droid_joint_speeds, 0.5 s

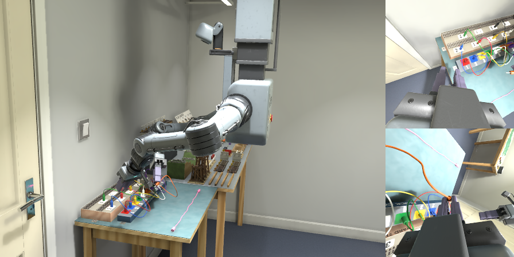R joints 54 19 -68 89 -67 2 -69, 404 100 152, -25 68 -69, -48 53 70, 10. L joints 20 85 -38 123 -36 -13 84, 468 338 197, 56 -31 -77, -49 -87 0, 22. Torso joints 640. Base. Camera -160 1652 735, 24 -95 -20, -97 -25 3

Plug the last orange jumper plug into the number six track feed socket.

[0.00, -0.04, 0.29, -0.38, -0.09, -0.20, 1.38, 1.00, 0.00, 0.00, 0.00, 0.00, 0.00, 0.00, 0.00, 0.76, 0.000, 0.000, 0.000, 0.000]
